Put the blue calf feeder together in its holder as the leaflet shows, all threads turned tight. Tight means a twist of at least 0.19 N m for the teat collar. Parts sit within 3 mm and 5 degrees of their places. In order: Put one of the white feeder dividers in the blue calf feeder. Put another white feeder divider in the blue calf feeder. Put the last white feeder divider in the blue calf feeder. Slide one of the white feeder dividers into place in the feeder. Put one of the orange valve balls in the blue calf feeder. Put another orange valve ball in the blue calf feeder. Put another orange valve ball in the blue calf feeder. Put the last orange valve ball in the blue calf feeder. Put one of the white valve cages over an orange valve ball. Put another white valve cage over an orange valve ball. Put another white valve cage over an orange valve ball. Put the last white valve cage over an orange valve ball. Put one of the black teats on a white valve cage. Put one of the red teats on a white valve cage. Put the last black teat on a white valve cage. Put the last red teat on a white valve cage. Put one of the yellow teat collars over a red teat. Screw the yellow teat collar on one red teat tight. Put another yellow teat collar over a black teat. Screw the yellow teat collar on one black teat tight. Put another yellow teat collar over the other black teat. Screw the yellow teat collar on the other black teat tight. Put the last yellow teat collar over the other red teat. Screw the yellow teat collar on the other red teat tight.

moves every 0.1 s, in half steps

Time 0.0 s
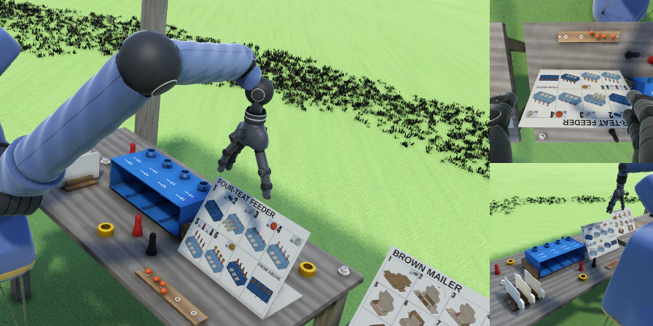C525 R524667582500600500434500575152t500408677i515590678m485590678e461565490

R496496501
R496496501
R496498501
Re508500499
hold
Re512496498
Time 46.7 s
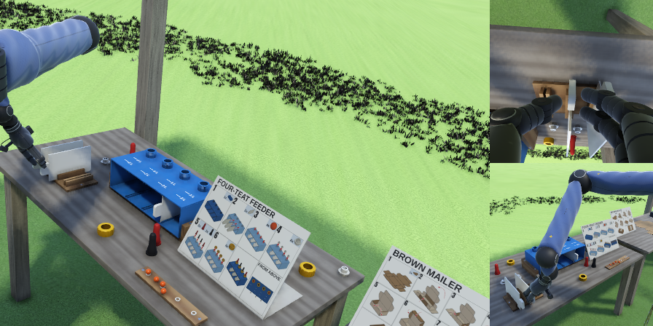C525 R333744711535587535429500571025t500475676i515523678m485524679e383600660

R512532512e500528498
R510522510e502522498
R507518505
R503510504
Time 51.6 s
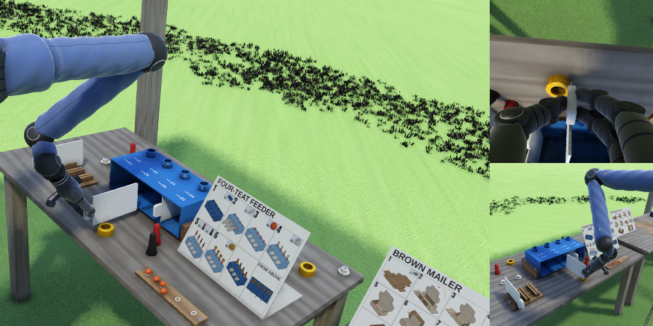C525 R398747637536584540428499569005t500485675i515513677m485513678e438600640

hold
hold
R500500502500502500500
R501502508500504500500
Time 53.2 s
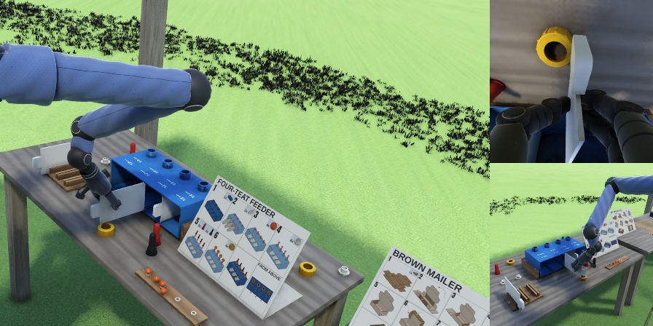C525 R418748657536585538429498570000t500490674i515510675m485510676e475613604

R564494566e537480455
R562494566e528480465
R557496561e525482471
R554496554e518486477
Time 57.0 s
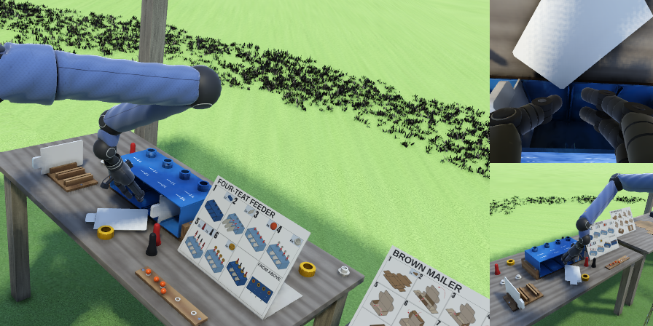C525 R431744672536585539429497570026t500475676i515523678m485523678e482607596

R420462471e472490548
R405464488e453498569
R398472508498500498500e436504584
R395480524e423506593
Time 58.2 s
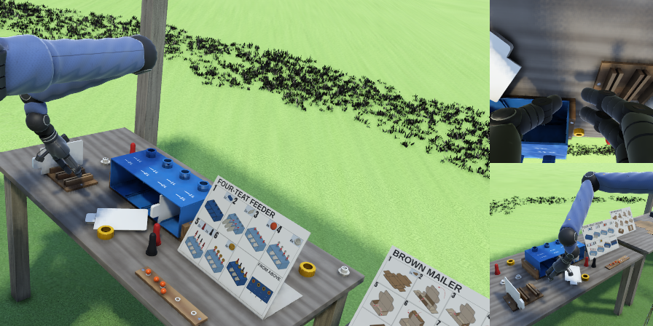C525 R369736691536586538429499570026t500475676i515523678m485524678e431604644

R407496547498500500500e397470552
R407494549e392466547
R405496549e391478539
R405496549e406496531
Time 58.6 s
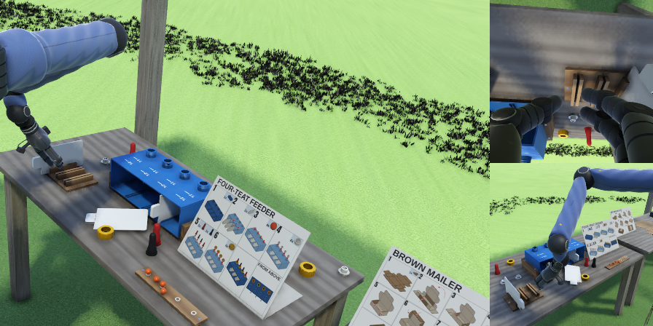C525 R349736702536586537429499570026t500475676i515523678m485524678e406597655

R405496547e417512523
R403496549498500500500e414520519
R407496549e418518516
R409496546e417518512
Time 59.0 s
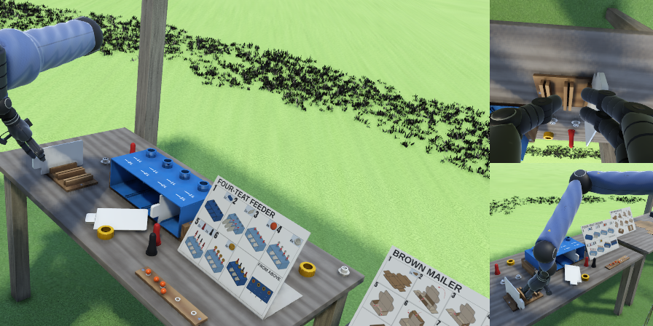C525 R331736712536586535429500571026t500475676i515523678m485524678e386600660

R420496540e428516508
R442494528e450508505
R464498514
R485496507
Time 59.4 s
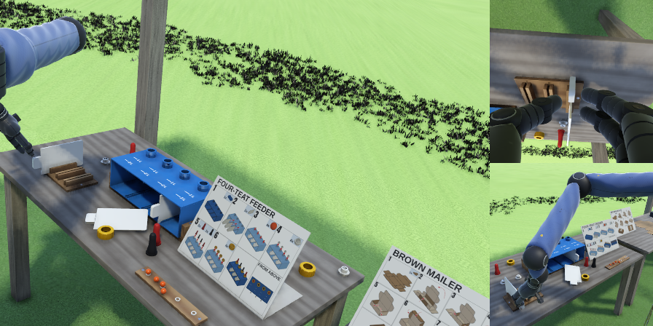C525 R318735719536586536429500571026t500475676i515523678m485524678e373602661

R498498500500500502500
hold
hold
hold
hold
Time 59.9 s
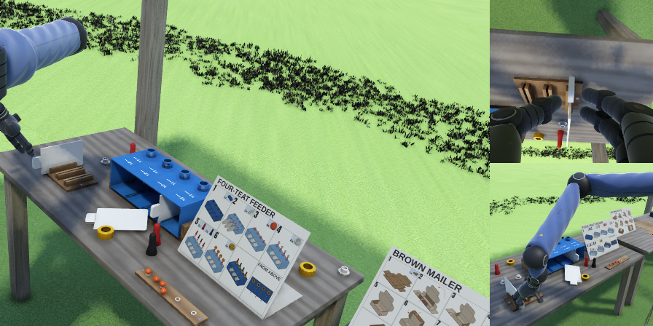C525 R318735719535587536429500571026t500475676i515523678m485524678e373602661

R497498496
R499498496
hold
hold
hold
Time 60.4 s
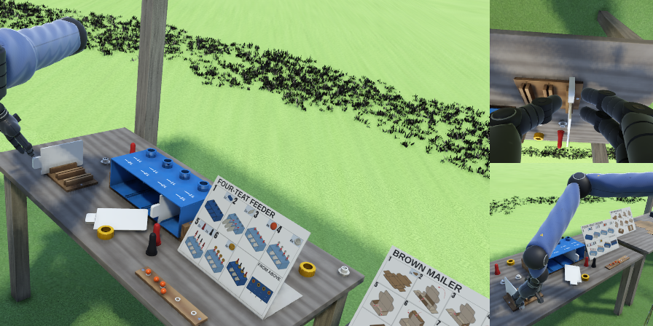C525 R318736719535587536429500571026t500475676i515523678m485524678e373602661

R502504502
R505514505
R510528510
R515538516
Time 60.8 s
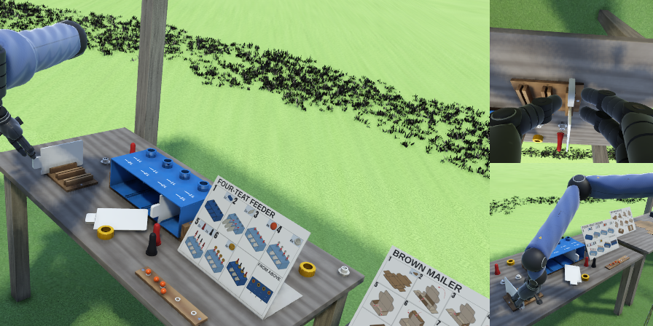C525 R319739720535587535429500571026t500475676i515523678m485524678e374605661

R517540517
R517538515
R512530512e496520499
R510526508
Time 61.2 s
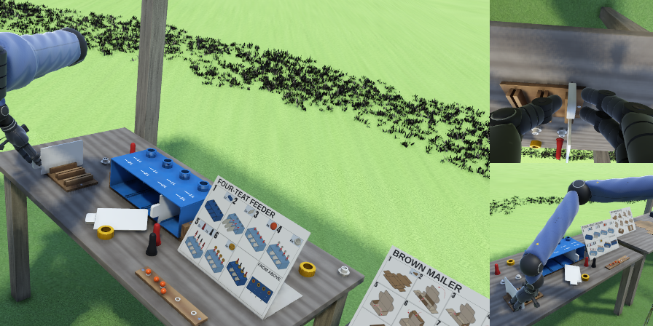C525 R323749725535587535429500571026t500475676i515523678m485524678e374610660

R505516505
R505508503
R502502502
R500500500500502500500
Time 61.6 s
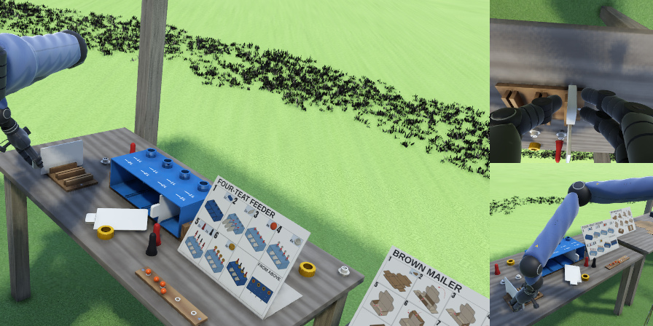C525 R324751725535587536429500571026t500475676i515523678m485524678e374612660

hold
Rt500505500i500496500m500496500
hold
Ri500496500m500496500
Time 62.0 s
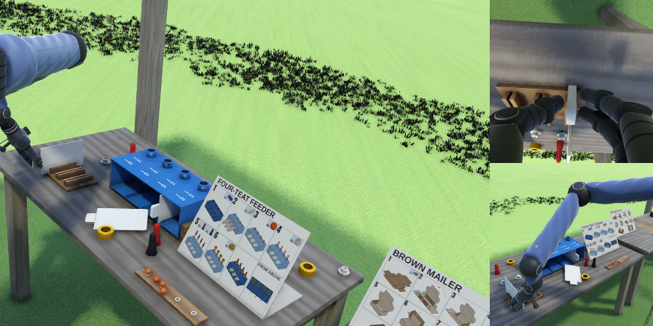C525 R324751726536587535430500571019t500479676i515520678m485520678e374612660

Rt500505500i500496500m500496500
Rt500505500i500496500m500496500
Rt500505500i500496500m500496500
Rt500505500i500496500m500496500
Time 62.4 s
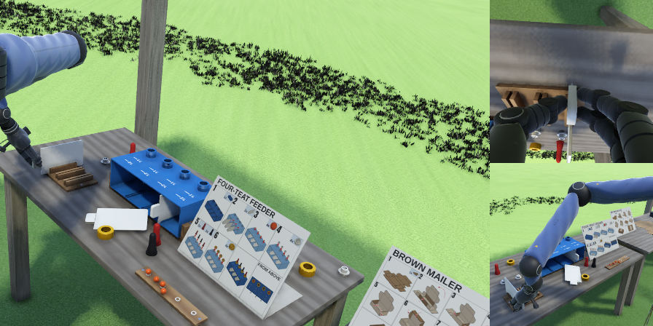C525 R324751726536587535430500571010t500484677i515516678m485517678e374612660

Rt500499500i500495500m500496500
Rt500505498i500496499m500497499
Rt500516492i500489495m500489495
Rt500526487i500483492m500483492
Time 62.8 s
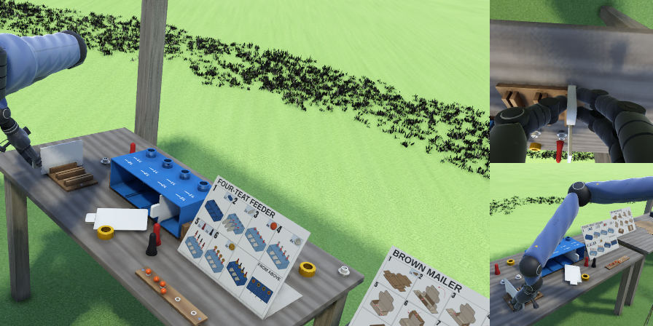C525 R324751726536587535430500571007t500485676i515514678m485515677e374612660

Rt500527486i500481491m500481491
hold
Rm500481491
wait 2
R498486498
R497474496
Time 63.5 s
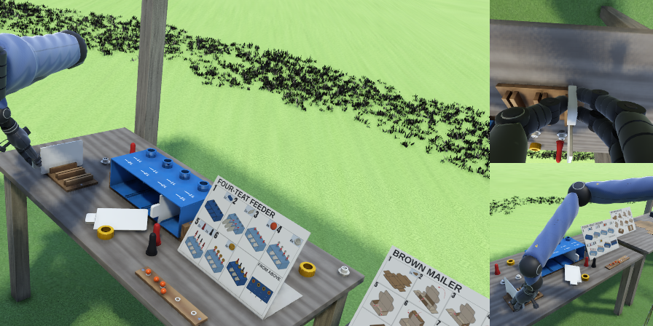C525 R324750726536587535430500571005t500486676i515514677m485515677e374612660

R498456490
R501446480
R509448458
R524460439502500498500e536470498
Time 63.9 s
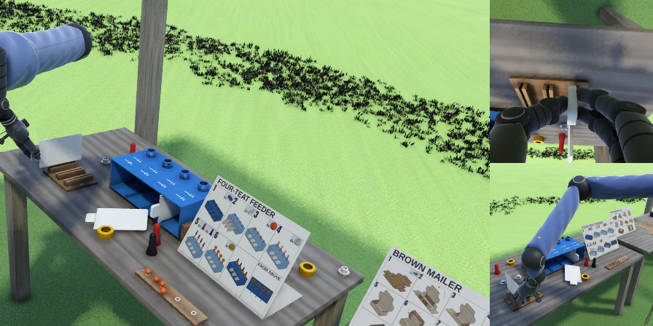C525 R325740721535587535430500571005t500486676i515514677m485515677e379605660

R542478426e550474495
R555490421e548464496
R564498416500500500500e546454494
R567496419e551462491
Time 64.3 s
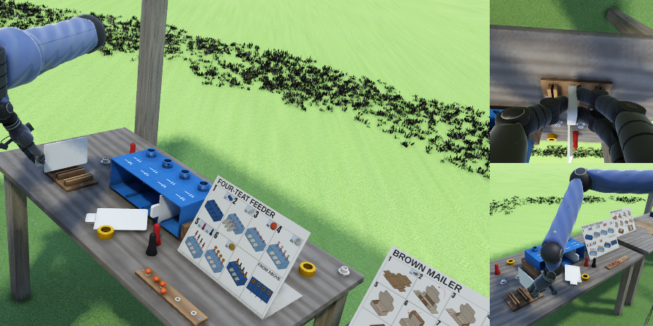C525 R334737706535586537429499571005t500486676i515514677m485515677e389596659

R567500417500500498500e559484490
R566502422502500498500e559498488
R569504419e560498485
R567500421e558494484
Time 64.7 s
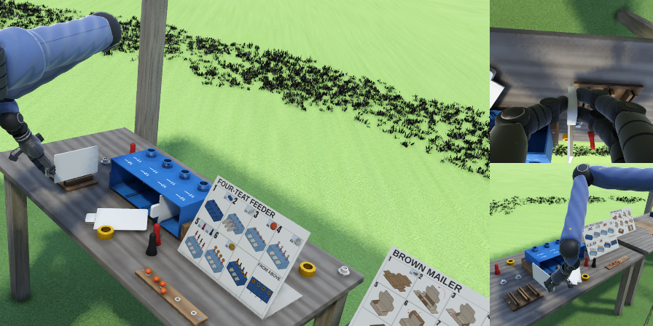C525 R349738689535586538429498570005t500486676i515514677m485515677e403593656

R566502422e558500482
R565508420502500498500e554508483
R566506426e555508480
R564512426e553510481
